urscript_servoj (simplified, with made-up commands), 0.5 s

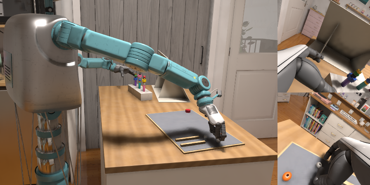R joints 73 59 -99 44 61 -68 121, 443 -700 24, 15 -8 -99, -44 -90 0, 14, tips 17 27 106, 17 67 107, 7 43 74. L joints 52 14 3 35 77 -68 -6, 635 193 94, -8 -92 -37, -99 4 12, 96, tips 15 12 123, 21 -106 124, 4 -106 125. Torso joints 381. Base. Camera -360 -1256 463, 57 77 -27, 81 -59 2
right: servoj([1.2789, 1.0284, -1.7280, 0.7698, 1.0562, -1.1783, 2.1100])
right: rq_move(219)
right: set_thumb([0.017, 0.027, 0.106])
right: set_index([0.017, 0.067, 0.107])
right: set_middle([0.007, 0.043, 0.074])
left: servoj([0.9012, 0.2508, 0.0459, 0.6142, 1.3414, -1.1825, -0.1005])
left: rq_move(0)
left: set_thumb([0.015, 0.012, 0.123])
left: set_index([0.021, -0.106, 0.124])
left: set_middle([0.004, -0.106, 0.125])
set_torso([0.381])
set_base([0.000, 0.000, 0.0000])

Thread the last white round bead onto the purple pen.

right: servoj([1.2257, 0.9641, -1.7109, 0.6487, 1.0807, -1.1190, 2.0787])
right: set_index([0.017, 0.067, 0.108])
right: set_middle([0.007, 0.043, 0.075])
left: servoj([0.8992, 0.2510, 0.0458, 0.6181, 1.3412, -1.1833, -0.0984])
